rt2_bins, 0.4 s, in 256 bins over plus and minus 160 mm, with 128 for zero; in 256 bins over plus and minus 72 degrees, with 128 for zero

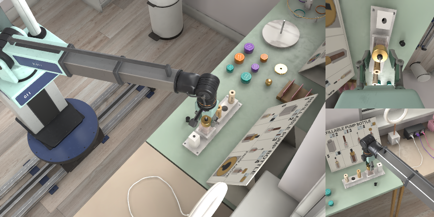R 854 295 891, 0 0 -100, -99 -15 0, 49. Base. Camera 1248 -249 2127, -39 33 -86, 75 65 -9

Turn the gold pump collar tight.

0 128 128 128 128 128 212 124 128 128 128
